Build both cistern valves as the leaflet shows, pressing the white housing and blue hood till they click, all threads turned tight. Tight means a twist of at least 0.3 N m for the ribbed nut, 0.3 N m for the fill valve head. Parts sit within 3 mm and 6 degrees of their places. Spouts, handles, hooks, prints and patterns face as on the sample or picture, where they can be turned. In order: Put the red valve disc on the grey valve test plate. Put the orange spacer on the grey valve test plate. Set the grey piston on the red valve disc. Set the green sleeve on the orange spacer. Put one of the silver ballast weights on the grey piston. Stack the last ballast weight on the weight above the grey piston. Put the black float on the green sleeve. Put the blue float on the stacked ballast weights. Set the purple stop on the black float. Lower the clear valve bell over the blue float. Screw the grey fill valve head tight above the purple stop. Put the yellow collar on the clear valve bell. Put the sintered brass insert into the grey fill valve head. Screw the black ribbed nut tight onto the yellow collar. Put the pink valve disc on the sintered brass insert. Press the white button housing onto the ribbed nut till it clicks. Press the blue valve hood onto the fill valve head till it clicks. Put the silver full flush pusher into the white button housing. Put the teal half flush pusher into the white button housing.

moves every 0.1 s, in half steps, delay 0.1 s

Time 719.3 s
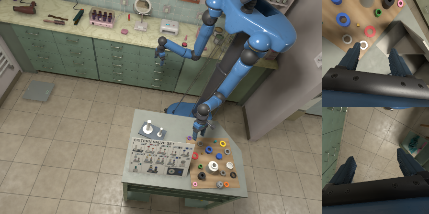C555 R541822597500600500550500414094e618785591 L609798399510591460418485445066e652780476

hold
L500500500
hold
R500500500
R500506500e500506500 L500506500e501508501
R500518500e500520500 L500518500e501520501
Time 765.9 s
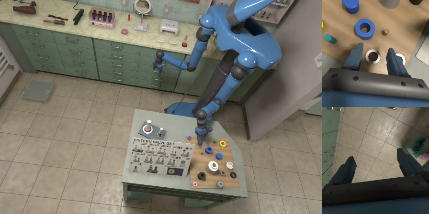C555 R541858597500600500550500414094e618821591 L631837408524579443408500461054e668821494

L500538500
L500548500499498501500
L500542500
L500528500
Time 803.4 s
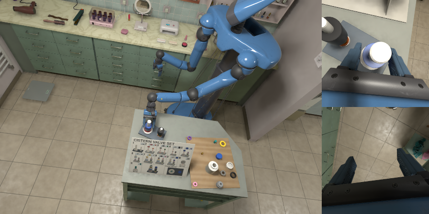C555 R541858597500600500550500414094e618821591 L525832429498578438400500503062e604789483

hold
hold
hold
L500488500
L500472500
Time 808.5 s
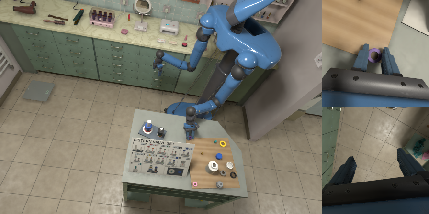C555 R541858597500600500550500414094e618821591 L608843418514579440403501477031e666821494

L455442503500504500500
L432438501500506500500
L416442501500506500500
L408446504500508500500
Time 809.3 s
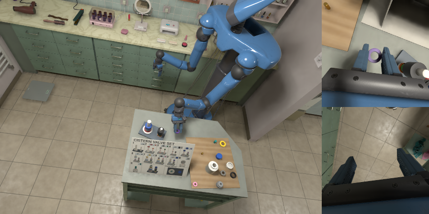C555 R541858597500600500550500414094e618821591 L574821419509579439401501487031e634811482

L405456504499508501500
L409464502500508500500
L416474501501508501500
L436494502500506503500
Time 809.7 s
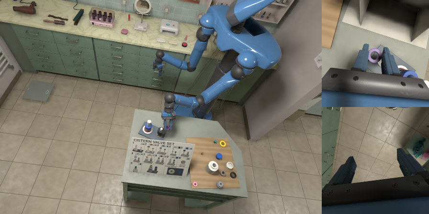C555 R541858597500600500550500414094e618821591 L554813419505579439400501492031e619801479

L460510502499504501500
L483514501
L497510500
hold
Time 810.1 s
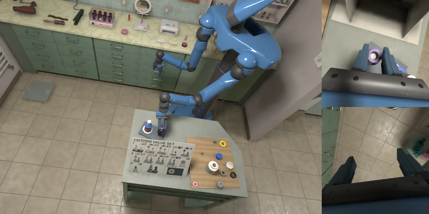C555 R541858597500600500550500414094e618821591 L549815420504579438400500494031e616800479

hold
hold
L501508501
L503516503501500499500
L501518501
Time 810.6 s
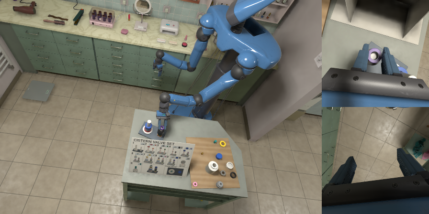C555 R541858597500600500550500414094e618821591 L549817420504579438400500494031e617800480

L500518500
L500524500
L501528501
L501524501
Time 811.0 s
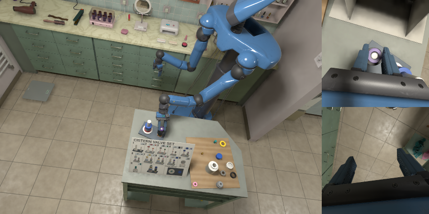C555 R541858597500600500550500414094e618821591 L549822420504579439400501494031e618801480

L500516500500500500511
L500508500
hold
hold
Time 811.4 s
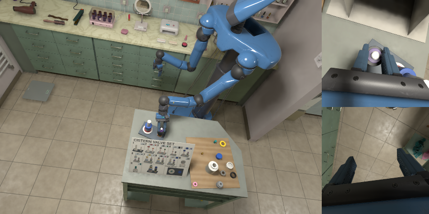C555 R541858597500600500550500414094e618821591 L549824420504579438400501494041e619802480

hold
hold
L500488500
L503472500501500501539
L517448496
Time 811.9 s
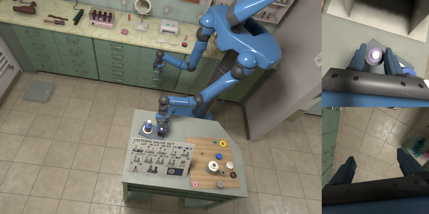C555 R541858597500600500550500414094e618821591 L549823420504579439400501494042e619801480

L538436491500498500500
L569452486500496500500
L595478480500494500500
L608496475500492500500
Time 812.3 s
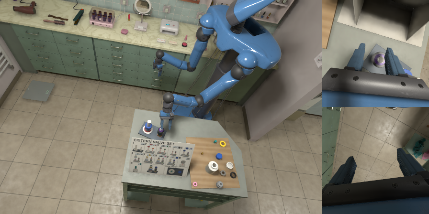C555 R541858597500600500550500414094e618821591 L560812418505579439400500492061e625805479

L610504472501492499500
L610506467500492497500
L605506463499492499500
L602506457500492500500
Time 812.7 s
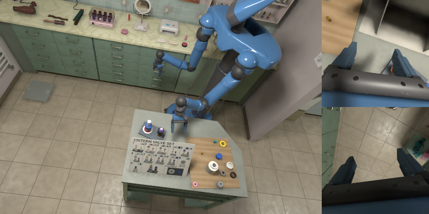C555 R541858597500600500550500414094e618821591 L584813411508579440401500487081e638812478

L601506453500492500500
L597506445500492500500
L594506439500492500500
L588506434499492499500
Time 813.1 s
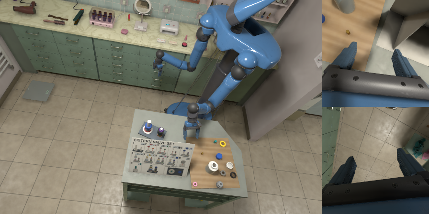C555 R541858597500600500550500414094e618821591 L606814400511580440402499481081e649816476

L584506430499492499500
L579506426500494500500
L576506421500494500500
L572506417499492499500
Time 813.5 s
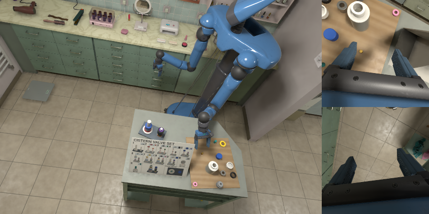C555 R541858597500600500550500414094e618821591 L626816382514580441403500476081e654815470

L567504415499492499500
L562506419499494499500
L555510423499496499500
L539514441500496500500
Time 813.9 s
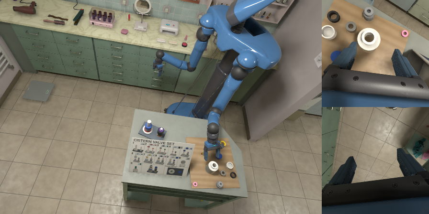C555 R541858597500600500550500414094e618821591 L639817366518579442404500471081e657812461

L525516463
L512512481497498500500
L504510493
hold
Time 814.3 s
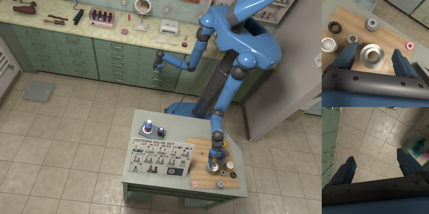C555 R541858596500600500550500414094e618821591 L644821358519579442405500469081e658811459

hold
hold
L500506503
L502516504
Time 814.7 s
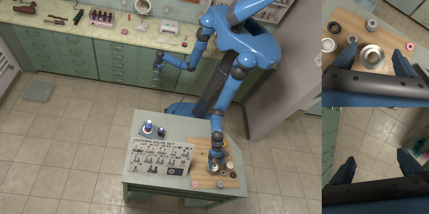C555 R541858597500600500550500414094e618821591 L644822358519579441405500469081e658812459

L500530503
L500540503
L500544503
L500542500
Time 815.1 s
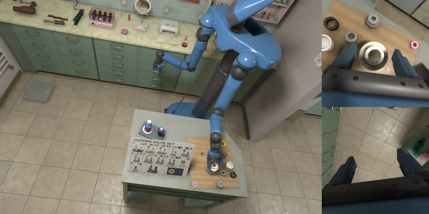C555 R541858597500600500550500414094e618821591 L644831359519579441405500469081e659813463

L500532500
L500520500
L500510500
hold
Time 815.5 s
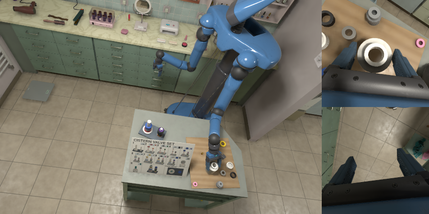C555 R541858597500600500550500414094e618821591 L644835359519579441405500469081e660814464

hold
L500498500500500500496
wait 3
L501500501500500500496
hold
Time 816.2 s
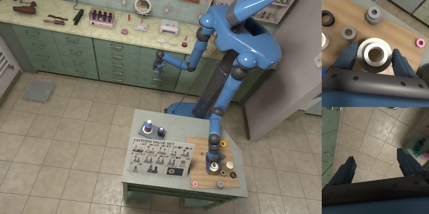C555 R541858597500600500550500414094e618821591 L644835359519579441405500469073e660814464

L500500500500500500496
hold
L500496500
L499486501
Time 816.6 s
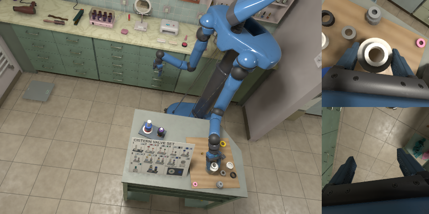C555 R541858597500600500550500414094e618821591 L644835359519579442405500469071e660814464

L496474504500500500496
L483458519
L467448540
L450452560500502500500
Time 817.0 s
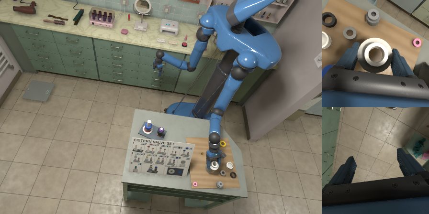C555 R541858596500600500550500414094e618821591 L640826363519579441405500469071e658814464

L440460570
L433466575499502501500
L432472573497502500500
L429474574497502500500
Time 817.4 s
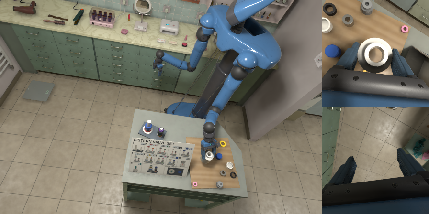C555 R541858597500600500550500414094e618821591 L626819379518578440404499471071e654815471

L428472572497502503500
L425472570497504503500
L425474567496504504500
L422472564495504506500
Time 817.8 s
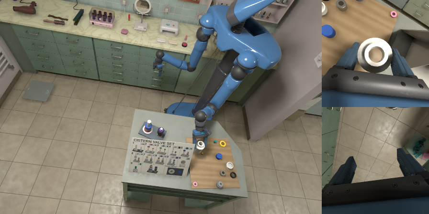C555 R541858597500600500550500414094e618821591 L612813393515577438404497473071e648815475

L419470561495504506500
L416472559495504506500
L414472555495506506500
L412470550496506507500
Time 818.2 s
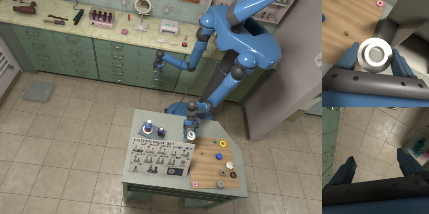C555 R541858597500600500550500414094e618821591 L594807406510575434403491476071e640813478

L409472548499504507500
L409472545499504507500
L407472541499504504500
L404472538500504503500
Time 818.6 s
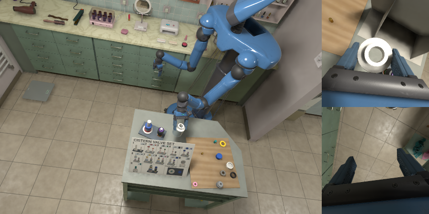C555 R541858597500600500550500414094e618821591 L571800417504574432403486480071e627807480

L404472535503504503500
L404472530
L404472527501502501500
L404474524504502498500
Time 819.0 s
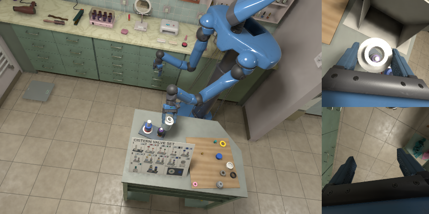C555 R541858597500600500550500414094e618821591 L552795424502575433403486481071e612796481

L404478524507502495500
L410488519508498491500
L424500516509496484500
L447512512508496485500
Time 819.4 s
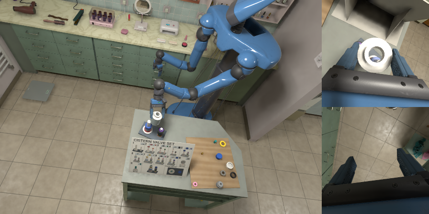C555 R541858597500600500550500414094e618821591 L532792428508577437402493479071e596777481

L469518507505498491500
L487516502
L499510499503500500500
L501506499
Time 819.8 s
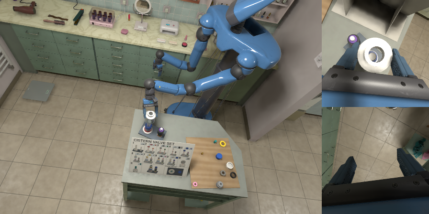C555 R541858597500600500550500414094e618821591 L525795430513579440403500478071e593771481

hold
hold
L500508500499500499500
L500516500
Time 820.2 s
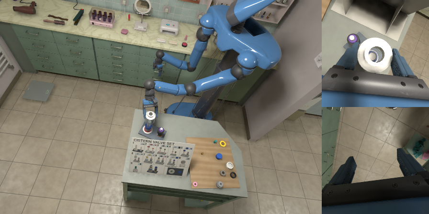C555 R541858597500600500550500414094e618821591 L526796430514579440403500478071e593771481

L500520500
L501522501
L503534500
L500546500499500501500
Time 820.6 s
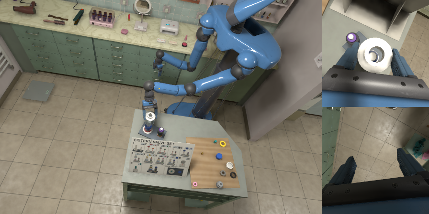C555 R541858597500600500550500414094e618821591 L526801430514579440403500478071e594773481

L500558500
L500568500
L500570500
L500570500
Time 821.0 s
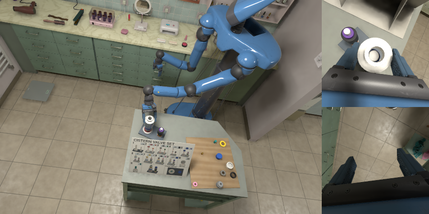C555 R541858597500600500550500414094e618821591 L525815430514578440403500477071e595776482

L501566501
L501556501
L500540500
L500522500500500500510
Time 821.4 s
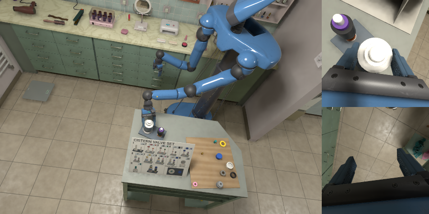C555 R541858597500600500550500414094e618821591 L526829430514578440403500477071e595776482

L500508500
hold
hold
L500500500
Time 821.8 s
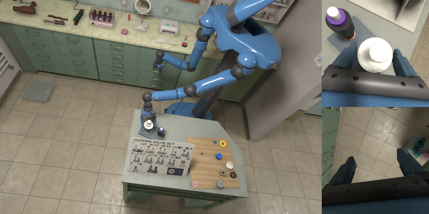C555 R541858597500600500550500414094e618821591 L526831430514578440403500477081e595775482

hold
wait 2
L501486499
L500470500
L500446500498502506500
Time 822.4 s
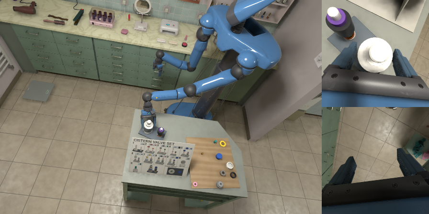C555 R541858597500600500550500414094e618821591 L525828430514578440403500477081e595776482

L503424500496504510500
L511410499496502510500
L522406496496500510496
L550432491499498513500
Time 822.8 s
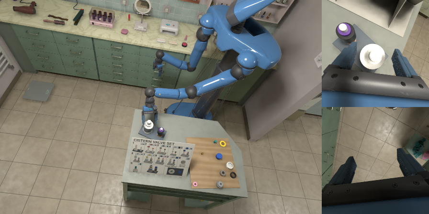C555 R541858597500600500550500414094e618821591 L528809429506578437403491479081e600783482

L579462487501496517500
L595484483501494520500
L601494483501492520496
L604500483502492518500
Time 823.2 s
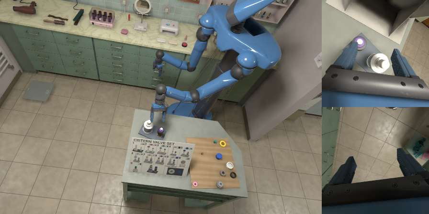C555 R541858597500600500550500414094e618821591 L544804427498579438405479476073e615799481

L604502483502492518496
L602502478502492518500
L601502474502490515496
L600502472504490514500
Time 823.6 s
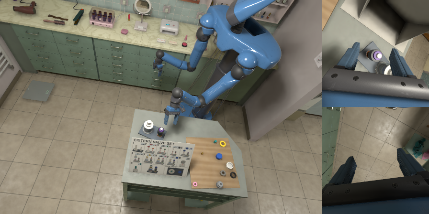C555 R541858597500600500550500414094e618821591 L570804422489579439411465470065e631810481

L599502467504490514496
L598500462502488513500
L597500458503486511496
L594500452505486510500
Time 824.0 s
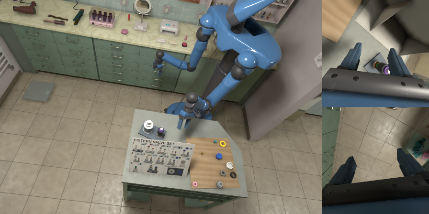C555 R541858597500600500550500414094e618821591 L589804415486579440417458463057e645815479

L590500447505486507496
L589500442506486505500
L586498440505486507500
L581498436503486505500
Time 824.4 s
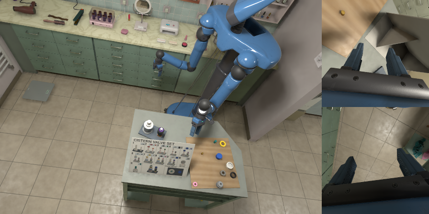C555 R541858597500600500550500414094e618821591 L609804403487581442425455453053e653816475

L578498430504486504500
L574498426507486504500
L569500422509486505500
L565500418510484504500
